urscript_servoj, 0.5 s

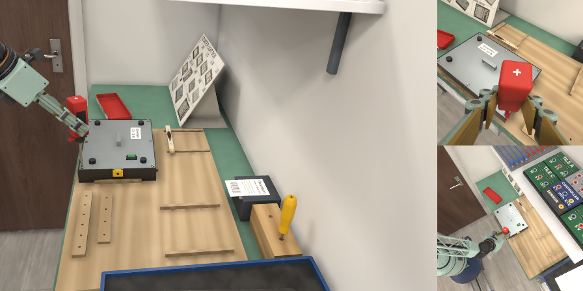R joints 30 15 125 67 37 -115, 693 -164 205, 56 31 -77, 50 -87 2, 41. Torso joints 31. Base. Camera 835 -1203 739, 22 84 -49, 98 -19 10
servoj([0.5186, 0.2554, 2.1894, 1.1683, 0.6407, -2.0057])
rq_move(195)
set_torso([0.031])
set_base([0.000, 0.000, 0.0000])

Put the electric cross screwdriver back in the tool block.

servoj([0.5259, 0.2516, 2.1474, 1.1157, 0.6725, -1.9508])
rq_move(209)
set_base([0.000, 0.000, 0.0001])
